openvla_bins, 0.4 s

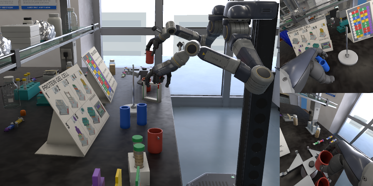R 71 -277 2144, -32 92 24, -44 -37 82, 48, tips 15 15 124, 24 77 125, 6 77 125, -10 43 56, -22 42 51. L 83 -41 1442, -14 81 57, 99 7 15, 73, tips 15 -3 124, 23 -91 126, 6 -91 126, -10 -40 66, -21 -39 60. Base. Camera 545, 0 -96 -28

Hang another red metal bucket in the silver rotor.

115 138 96 128 153 136 88 128 128 128 128 128 128 128 128 128 128 128 128 128 128 128 122 150 54 128 119 127 194 128 128 128 128 128 128 128 128 128 128 128 128 128 128 128 128 128 128
